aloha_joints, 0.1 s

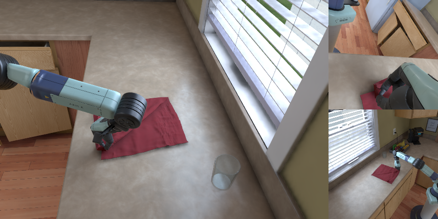R joints 102 -52 130 61 54 114 -154, 287 479 948, 1 3 -100, -98 -19 -2, 0, tips 15 40 123, 17 54 124, 7 45 63, -10 43 56, -22 42 51. Camera 807 187 1614, -51 56 -65, 70 72 7
[1.788, -0.913, 2.265, 1.063, 0.951, 1.987, -2.694, 0.00, 0.015, 0.040, 0.123, 0.017, 0.054, 0.124, 0.007, 0.045, 0.063, -0.010, 0.043, 0.056, -0.022, 0.042, 0.051]

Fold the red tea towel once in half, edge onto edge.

[1.792, -0.920, 2.267, 1.056, 0.954, 1.986, -2.693, 0.00, 0.017, 0.051, 0.119, 0.019, 0.043, 0.120, 0.007, 0.045, 0.063, -0.010, 0.044, 0.056, -0.021, 0.041, 0.051]
